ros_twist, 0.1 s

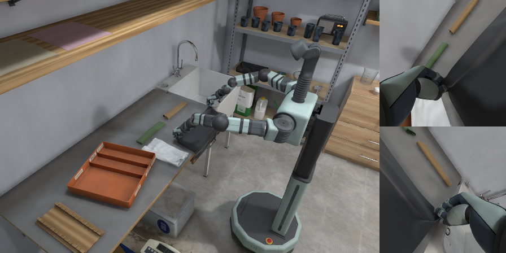R 661 -218 898, 4 1 -100, 100 5 4, 0, tips 15 45 100, 19 49 106, 5 42 104, -10 40 103. L 666 218 894, 3 0 -100, -100 7 -3, 0, tips 12 -44 100, 18 -47 105, 4 -47 104, -11 -43 102. Base. Camera -37 1333 2039, 38 -68 -62, -86 -51 3

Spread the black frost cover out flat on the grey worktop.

right_twist: {linear: {x: -0.010, y: 0.000, z: 0.006}, angular: {x: 0.00, y: 0.00, z: 0.00}}
right_gripper: {position: 0.000}
right_thumb: {thumb_x: 0.000, thumb_y: 0.000, thumb_z: 0.000}
right_index: {index_x: 0.000, index_y: 0.000, index_z: 0.000}
right_middle: {middle_x: 0.000, middle_y: 0.000, middle_z: 0.000}
right_ring: {ring_x: 0.000, ring_y: 0.000, ring_z: 0.000}
left_twist: {linear: {x: -0.010, y: 0.000, z: 0.007}, angular: {x: 0.00, y: 0.00, z: 0.00}}
left_gripper: {position: 0.000}
left_thumb: {thumb_x: 0.000, thumb_y: 0.000, thumb_z: 0.000}
left_index: {index_x: 0.000, index_y: 0.000, index_z: 0.000}
left_middle: {middle_x: 0.000, middle_y: 0.000, middle_z: 0.000}
left_ring: {ring_x: 0.000, ring_y: 0.000, ring_z: 0.000}
cmd_vel: {linear: {x: 0.083, y: 0.000}, angular: {z: 0.00}}
